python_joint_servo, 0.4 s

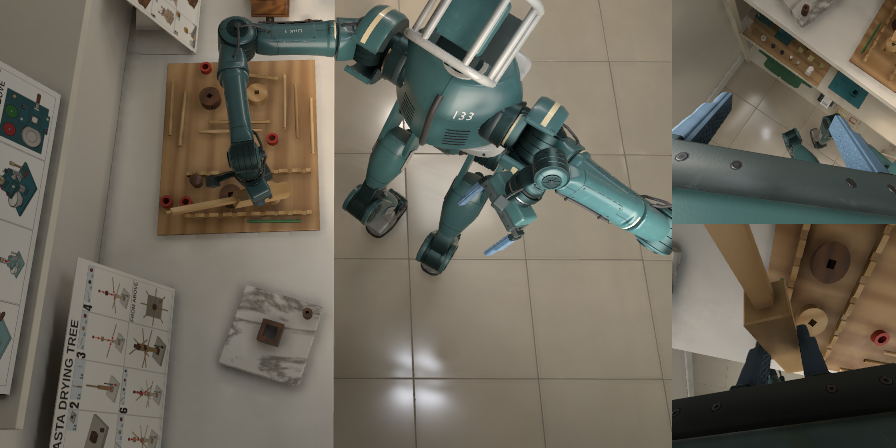R joints 103 51 -98 97 -80 92 71, 475 -257 156, -2 0 -100, -43 -90 0, 29. L joints 131 75 -79 135 -64 89 -144, 314 218 338, 46 -27 -85, -52 -85 -1, 110. Torso joints 354. Base. Camera 882 251 1614, -29 -20 -94, -58 81 1
right.servo_j([1.805, 0.893, -1.714, 1.697, -1.403, 1.603, 1.241])
right.gripper.move(0.029)
left.servo_j([2.286, 1.310, -1.387, 2.360, -1.119, 1.562, -2.517])
left.gripper.move(0.110)
torso.move(0.354)
base.move(0.000, 0.000, 0.000)

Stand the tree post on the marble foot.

right.servo_j([1.819, 0.653, -1.730, 1.629, -1.711, 1.374, 1.125])
right.gripper.move(0.000)
left.servo_j([2.285, 1.312, -1.388, 2.362, -1.120, 1.560, -2.518])
